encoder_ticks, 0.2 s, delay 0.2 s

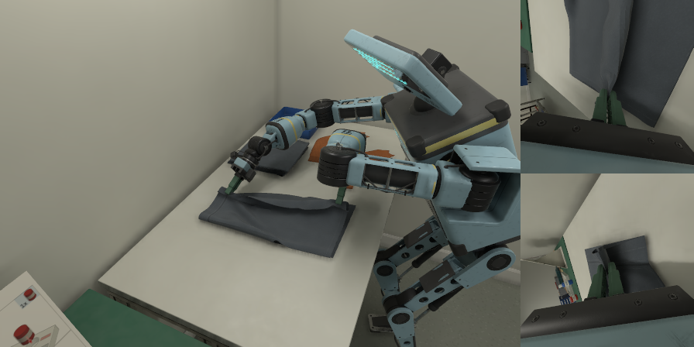R joints 106 25 -89 65 -85 28 -119, 735 -69 45, 53 60 -60, -24 -58 -78, 7. L joints 123 -8 -104 108 91 -112 94, 343 10 70, 23 55 -80, -30 -74 -60, 4. Torso joints 372. Base. Camera 545 1013 839, 6 -83 -55, -100 -5 -2
3249,2333,1035,2782,1081,2371,690,7,3446,1955,865,3272,3080,773,3112,4,372,0,0,2048

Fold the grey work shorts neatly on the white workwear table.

3231,2338,1047,2778,1096,2363,663,8,3411,1884,816,3202,3060,764,3124,0,372,0,0,2048
